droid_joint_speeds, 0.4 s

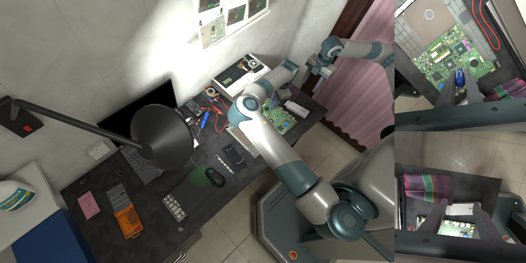R joints 68 61 -58 122 87 -106 -32, 497 -347 148, 0 0 -100, -100 1 0, 60. L joints 99 -1 -103 87 99 -77 148, 550 -133 121, 0 0 -100, 87 -49 0, 19. Torso joints 626. Base. Camera 252 577 1131, 39 -27 -88, -65 -76 -5

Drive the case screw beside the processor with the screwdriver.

[0.00, 0.00, 0.00, 0.00, 0.00, 0.00, 0.00, 0.53, -0.01, 0.00, 0.00, 0.00, -0.01, 0.01, 0.00, 1.00, 0.000, 0.000, 0.000, 0.000]
